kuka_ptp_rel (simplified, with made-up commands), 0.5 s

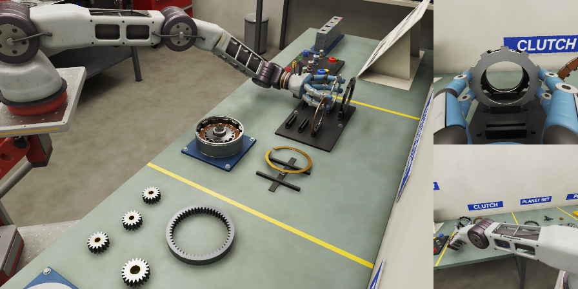R joints -13 92 38 -114 64 -134, 1106 0 953, 74 -67 0, -67 -74 -1, 108, tips 18 -63 147, 18 61 147, -18 62 147, -18 -63 147. Torso joints 538. Base. Camera 586 -927 1524, 11 78 -62, 99 -15 -1

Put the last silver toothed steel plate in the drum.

PTP_REL {A1 -1.30, A2 -8.51, A3 8.84, A4 7.46, A5 0.89, A6 1.23}
GRIP(93.8)
